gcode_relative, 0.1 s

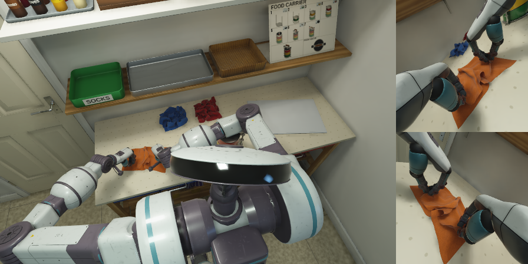R 576 180 836, 8 1 -100, 97 22 8, 0, tips 23 51 151, 30 70 154, 6 68 153. L 601 351 835, 6 -5 -100, -78 62 -8, 0, tips 21 -53 151, 29 -68 154, 5 -68 152. Base. Camera -127 113 2036, 56 -14 -81, -27 -96 -2

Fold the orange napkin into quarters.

T1 G91 G1 X0.8 Y-0.6 Z3.0
T2 G91 G1 X-0.9 Y0.4 Z3.2
